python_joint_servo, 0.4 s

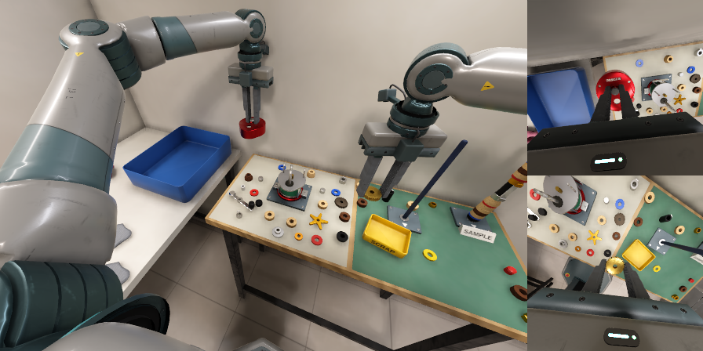R joints 109 23 -95 106 -73 88 59, 538 -50 969, 0 0 -100, 39 -92 0, 42. L joints 114 42 -108 76 107 -92 36, 694 357 993, 0 0 -100, 8 -100 0, 19. Torso joints 588. Base. Camera 131 38 1319, 66 33 -68, 44 -90 0
right.servo_j([1.899, 0.406, -1.650, 1.854, -1.269, 1.542, 1.026])
right.gripper.move(0.042)
left.servo_j([1.981, 0.734, -1.883, 1.318, 1.867, -1.614, 0.620])
left.gripper.move(0.019)
torso.move(0.588)
base.move(0.000, 0.000, 0.000)

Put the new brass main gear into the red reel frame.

right.servo_j([1.898, 0.133, -1.657, 1.579, -1.253, 1.526, 1.189])
right.gripper.move(0.032)
left.servo_j([1.983, 0.734, -1.883, 1.319, 1.868, -1.615, 0.621])
left.gripper.move(0.000)
